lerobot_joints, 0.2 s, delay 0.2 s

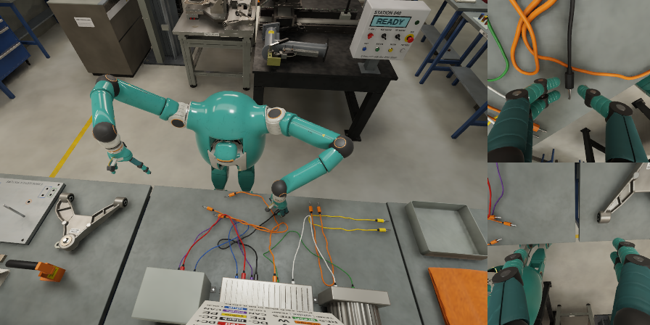R joints 4 127 21 107 -52 90 -63, 346 -380 1145, -1 -1 -100, 0 -100 1, 126, tips 0 -75 146, 12 74 147, -12 74 147. L joints 98 78 -105 127 -92 67 -72, 342 277 869, -7 8 -99, -75 -66 0, 26, tips 0 22 145, 12 -21 147, -12 -20 146. Torso joints 473. Base. Camera 879 150 1972, -59 -5 -80, -8 100 0
{"right_j1.pos": 4.4, "right_j2.pos": 126.7, "right_j3.pos": 20.7, "right_j4.pos": 107.2, "right_j5.pos": -52.2, "right_j6.pos": 90.1, "right_j7.pos": -62.7, "right_grip.pos": 100, "right_thumb_x.pos": 0.0, "right_thumb_y.pos": -74.9, "right_thumb_z.pos": 145.6, "right_index_x.pos": 11.5, "right_index_y.pos": 73.7, "right_index_z.pos": 146.7, "right_middle_x.pos": -11.5, "right_middle_y.pos": 73.7, "right_middle_z.pos": 146.7, "left_j1.pos": 98.0, "left_j2.pos": 78.4, "left_j3.pos": -105.0, "left_j4.pos": 126.5, "left_j5.pos": -92.5, "left_j6.pos": 67.1, "left_j7.pos": -72.2, "left_grip.pos": 20, "left_thumb_x.pos": 0.0, "left_thumb_y.pos": 21.9, "left_thumb_z.pos": 145.4, "left_index_x.pos": 11.5, "left_index_y.pos": -21.0, "left_index_z.pos": 146.5, "left_middle_x.pos": -11.5, "left_middle_y.pos": -20.5, "left_middle_z.pos": 146.5, "t1.pos": 472.7, "forward.pos": 0.0, "left.pos": 0.0, "turn_left.pos": 0.0}

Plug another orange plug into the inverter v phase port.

{"right_j1.pos": 4.4, "right_j2.pos": 126.7, "right_j3.pos": 20.7, "right_j4.pos": 107.3, "right_j5.pos": -52.2, "right_j6.pos": 90.2, "right_j7.pos": -62.7, "right_grip.pos": 100, "right_thumb_x.pos": 0.0, "right_thumb_y.pos": -74.9, "right_thumb_z.pos": 145.6, "right_index_x.pos": 11.5, "right_index_y.pos": 73.6, "right_index_z.pos": 146.8, "right_middle_x.pos": -11.5, "right_middle_y.pos": 73.6, "right_middle_z.pos": 146.8, "left_j1.pos": 94.3, "left_j2.pos": 75.0, "left_j3.pos": -105.6, "left_j4.pos": 124.0, "left_j5.pos": -95.7, "left_j6.pos": 64.6, "left_j7.pos": -67.8, "left_grip.pos": 20, "left_thumb_x.pos": 0.0, "left_thumb_y.pos": 21.8, "left_thumb_z.pos": 145.5, "left_index_x.pos": 11.5, "left_index_y.pos": -21.6, "left_index_z.pos": 146.6, "left_middle_x.pos": -11.5, "left_middle_y.pos": -20.0, "left_middle_z.pos": 146.5, "t1.pos": 472.7, "forward.pos": 0.0, "left.pos": 0.0, "turn_left.pos": 0.0}
